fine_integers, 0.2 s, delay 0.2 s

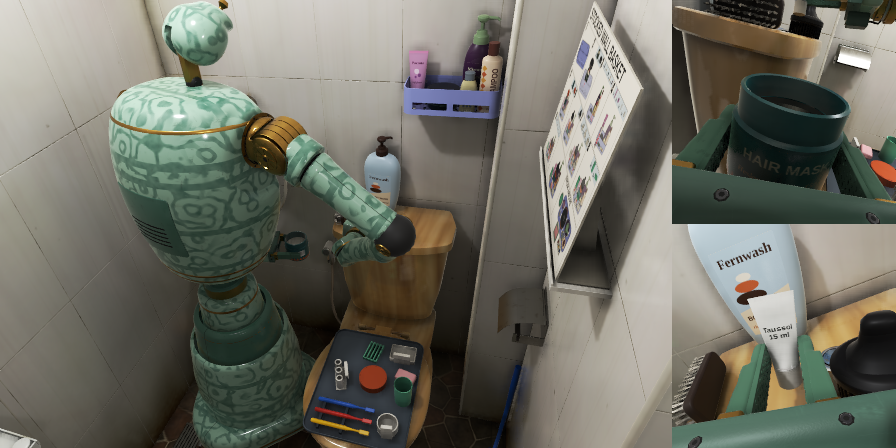R 396 -273 374, 97 19 -13, 18 -98 -10, 25. L 287 -42 238, 46 -89 0, -89 -46 -1, 76. Base. Camera -608 -885 1228, 64 49 -60, 56 -83 -7
39554,-27259,37443,-22219,-973,-19344,2522,28695,-4190,23824,15527,-9507,15573,7602,0,0,0

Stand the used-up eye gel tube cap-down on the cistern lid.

37674,-26247,35667,-20693,-3138,-20694,1557,28706,-4188,23861,15491,-9510,15591,6590,-4,2,0
